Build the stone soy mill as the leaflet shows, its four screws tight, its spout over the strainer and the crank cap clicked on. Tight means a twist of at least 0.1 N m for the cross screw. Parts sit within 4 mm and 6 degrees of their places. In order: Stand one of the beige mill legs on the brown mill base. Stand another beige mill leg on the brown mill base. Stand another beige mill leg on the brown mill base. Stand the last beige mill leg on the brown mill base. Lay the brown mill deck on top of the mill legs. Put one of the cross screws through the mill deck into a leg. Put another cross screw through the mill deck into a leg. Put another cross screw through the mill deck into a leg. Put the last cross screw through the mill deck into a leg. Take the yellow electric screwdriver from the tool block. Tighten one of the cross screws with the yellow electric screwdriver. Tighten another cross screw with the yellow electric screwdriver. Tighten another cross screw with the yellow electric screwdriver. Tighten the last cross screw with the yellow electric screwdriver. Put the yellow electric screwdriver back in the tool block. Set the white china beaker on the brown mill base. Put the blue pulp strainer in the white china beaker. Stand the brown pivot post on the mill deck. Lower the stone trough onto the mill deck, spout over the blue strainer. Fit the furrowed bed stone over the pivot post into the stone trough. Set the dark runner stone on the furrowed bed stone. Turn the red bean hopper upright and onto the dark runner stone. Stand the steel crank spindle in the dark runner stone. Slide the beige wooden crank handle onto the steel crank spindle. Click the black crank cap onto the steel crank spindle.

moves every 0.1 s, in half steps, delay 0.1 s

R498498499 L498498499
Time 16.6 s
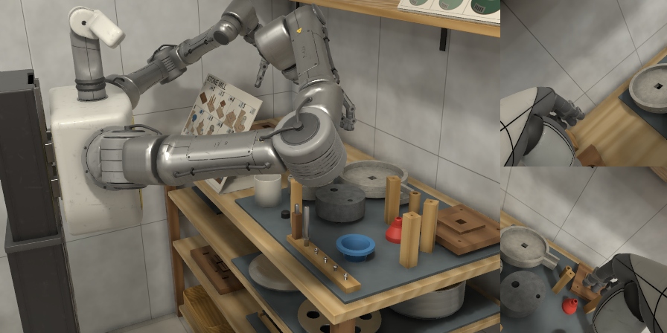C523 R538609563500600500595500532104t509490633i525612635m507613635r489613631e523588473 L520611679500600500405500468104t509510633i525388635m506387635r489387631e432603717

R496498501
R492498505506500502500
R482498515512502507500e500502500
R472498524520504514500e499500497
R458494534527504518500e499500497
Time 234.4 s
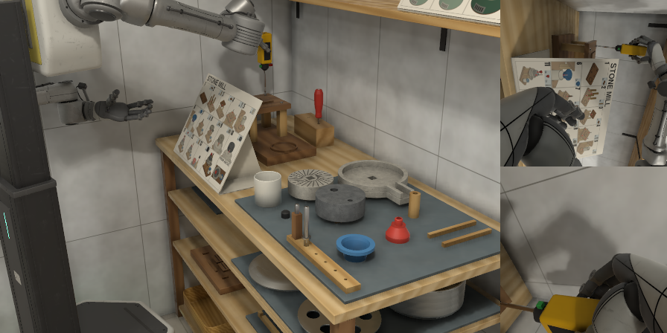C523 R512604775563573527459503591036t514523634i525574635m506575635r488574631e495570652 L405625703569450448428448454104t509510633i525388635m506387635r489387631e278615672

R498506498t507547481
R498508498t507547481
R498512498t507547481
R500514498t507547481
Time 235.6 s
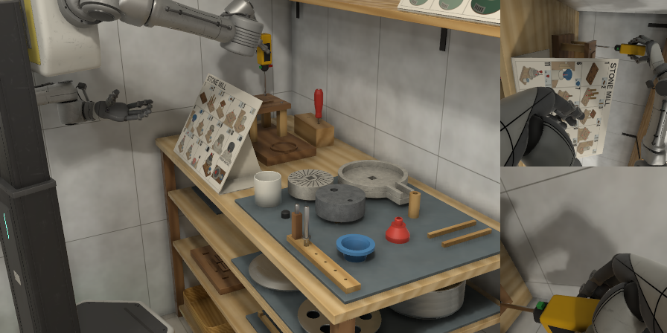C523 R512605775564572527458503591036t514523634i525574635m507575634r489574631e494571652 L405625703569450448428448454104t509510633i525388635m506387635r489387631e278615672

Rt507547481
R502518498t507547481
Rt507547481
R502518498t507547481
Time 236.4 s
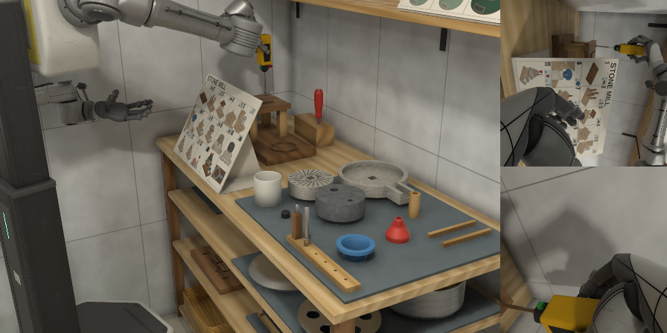C523 R512606775564572527458503591036t514522634i525574635m507575634r489574631e494571652 L405625702569450448428448454104t509510633i525388635m506387635r489387631e278615672

R502518498t507547481
Rt507547481
Rt507547481
R500518496t507547481
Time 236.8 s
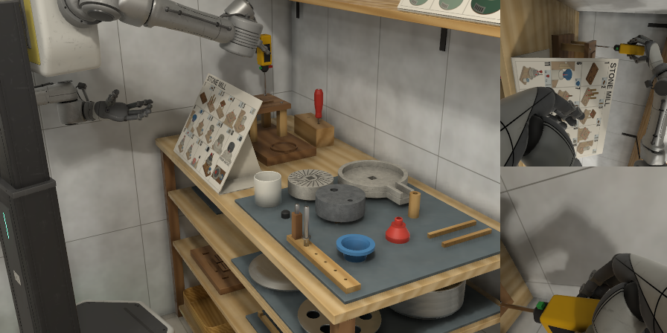C523 R512606775564572527458503591036t514522634i525574635m507575634r489574631e494571652 L405625702569450448428448454104t509510633i525388635m506387635r489387631e278615672

Rt507547480
R502518498t507547480
Rt507547481
R502518498t507547481
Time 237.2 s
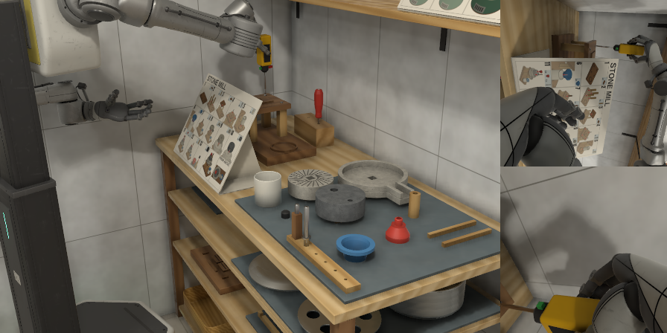C523 R512606775564572527458503591035t514522634i525574635m507575634r489574631e494572652 L405625702569450448428448454104t509510633i525388635m506387635r489387631e278615672

Rt507547481
Rt507547480
Rt506546481
Rt506546481
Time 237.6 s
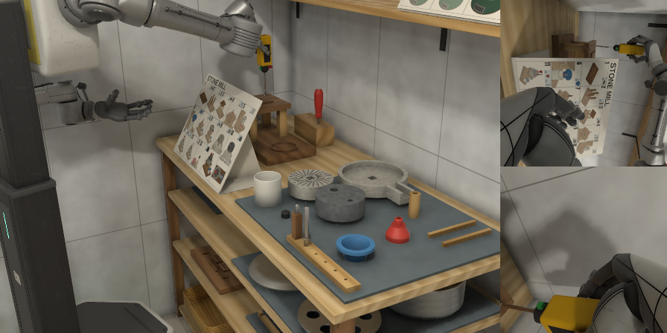C523 R512606775564572527458503591035t514522634i525574635m507574634r489574631e494572652 L405625702569450448428448454104t509510633i525388635m506387635r489387631e278615672

Rt506547481
Rt506547481
Rt506547481i497477492
Rt506547481
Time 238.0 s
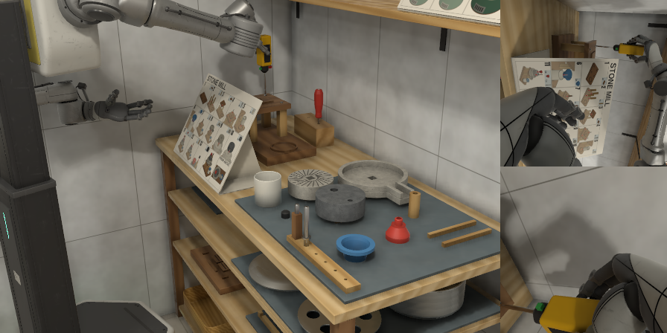C523 R511606775564572528457503590036t514522634i525573635m507574634r489574631e494571652 L405625703569450448428448454104t509510633i525388635m506387635r489387631e278615672

Rt506547481
Rt506547481
R502516496500506502500t506547481
Rt506547481m499488497
Rt506547481
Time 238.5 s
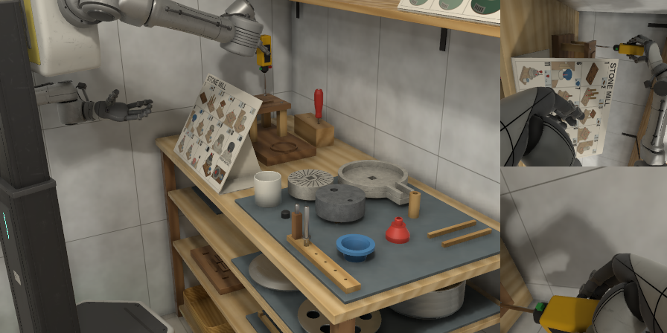C523 R511607775564572528456503590036t514522634i525573635m507574634r489574631e494571652 L405625703569450448428448454104t509510633i525388635m506387635r489387631e278615672

Rt506547481
R504512496500502502500t506547481
R504506496500498502500t506547481
R504502496500496502500t506547480
R504498496500494502500t506547481
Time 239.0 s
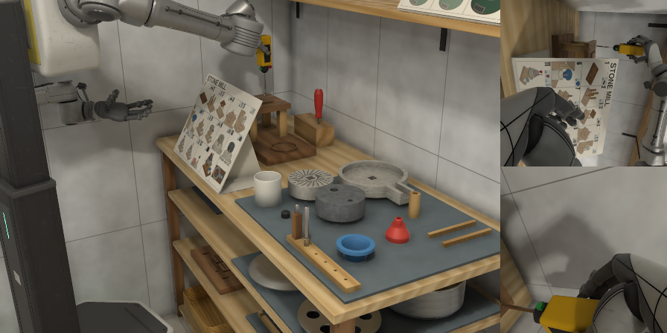C523 R511606775563572530455503589036t514522634i525573635m507574634r489574631e495571651 L405625703569450448428448454104t509510633i525388635m506387635r489387631e278615672

R502496496500494502500t506547481i498476492
R500494496500494502500t506547481
R500492496500494500500t506547481
R500490496502494500500t506546481i497475491
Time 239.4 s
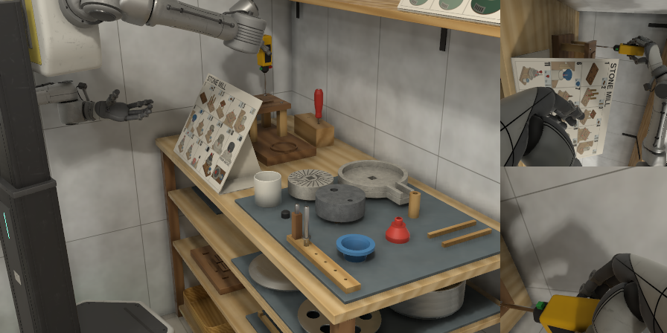C523 R512606775560573533450503586036t514523634i525574635m507575635r489574631e496569650 L405625703570450448428448454104t509510633i525388635m506387635r489387631e278615672

R498484496502494500500t506546481m499487496e508482497
R496480496500494500500t506546481
R496468500500502500500t506546481
R494458504500510500500t506546481
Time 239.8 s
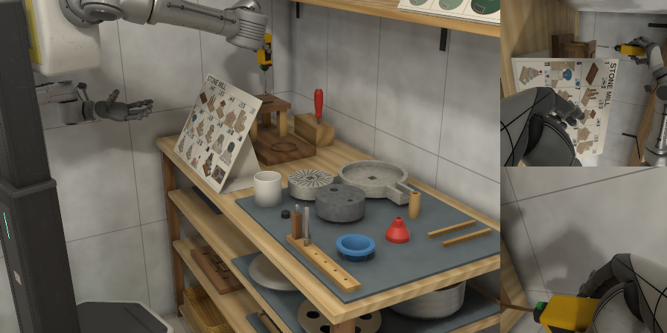C523 R512604774559572536446502584036t514523634i525574635m506575635r489574631e498565649 L405625703569450448428448454104t509510633i525388635m506387635r489387631e278615672

R491458507500522500500t506546481
R491464509500530500500t506546481
R493472507500536500500t506546481
R500478502500538498500t506546481
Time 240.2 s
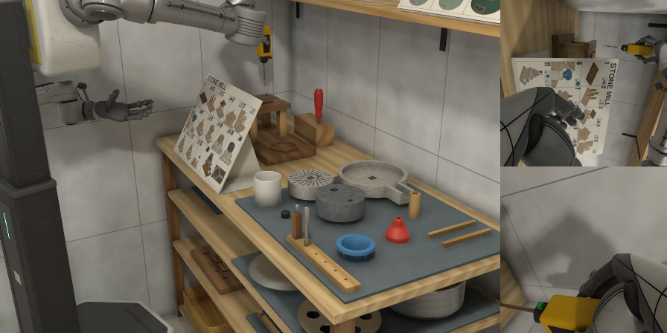C523 R511597776563573527458502591036t514523634i525574635m506575635r489574631e497564653 L405625703569450448428448454104t509510633i525388635m506387635r489387631e278615672

R512492495500538498500t506546481
R525502488500536498500t506546481
R548520478500530498500t506546481
R570536470500520500500t506546481
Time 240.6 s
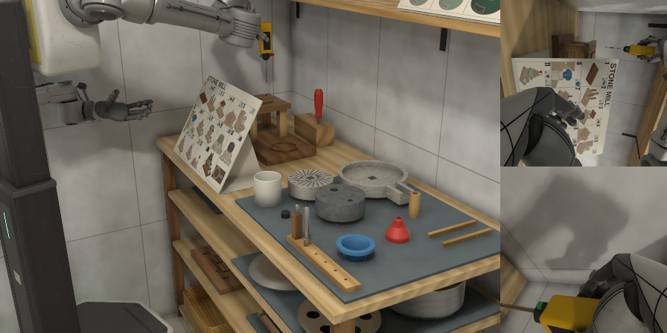C523 R514595775568573509484503599036t514523634i525574635m506575635r489574632e493566659 L405625703569450448428448454104t509510633i525388635m506387635r489387631e278615672

R585550465500508500500t506546481
R588556469500496500500t506546481
R584560475500486498500t506546481
R583562479502480498500t506546481e510504477
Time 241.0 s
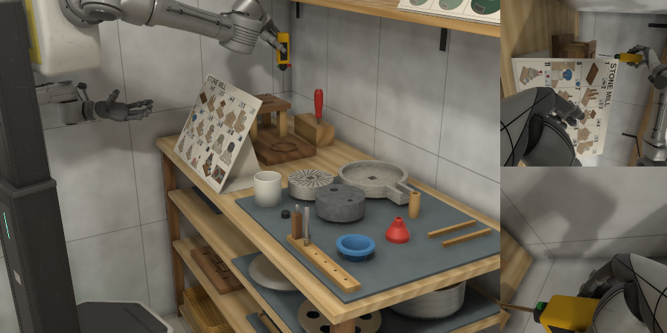C523 R531605769568573504491503600036t514523634i525574635m506575635r489574632e493570655 L405625703570451448428448454104t509510633i525388635m506387635r489387631e278615672

R575562484502478500500t506546481
R567560490500478500500t506546481
R548550494500482500500t506546481
R528538498502488500500t506546481
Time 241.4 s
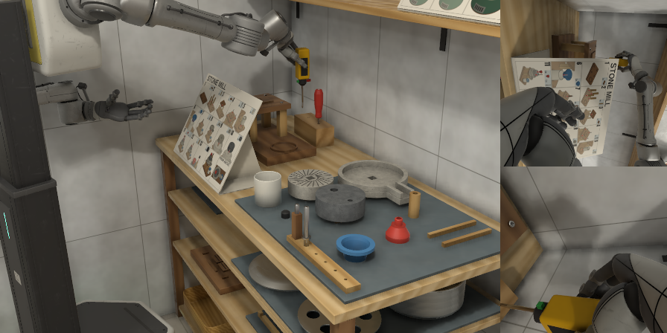C523 R547619766567573513477503597036t514523634i525574635m506575635r489574632e494570653 L405625703570451448428448454104t509510633i525388635m506387635r489387631e278615672

R510522497t506546481
Rt506546481
Rt506546481
Rt506546481
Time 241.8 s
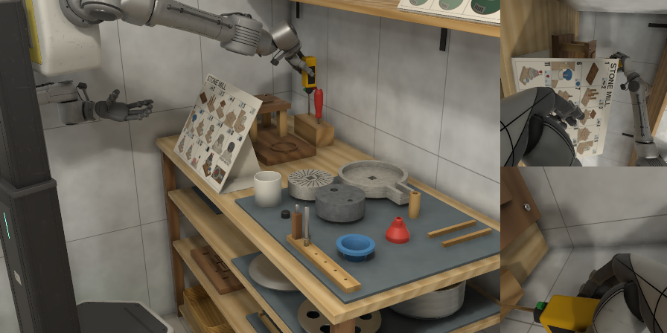C523 R551625766566573518472503596036t514523634i525574635m506575635r489574632e494571654 L405625703570450448428448454104t509510633i525388635m506387635r489387631e278615672

Rt506546481
Rt506546481
Rt506546481
R496498498t506546481
Rt506546481
R496496498t506546481m500486495
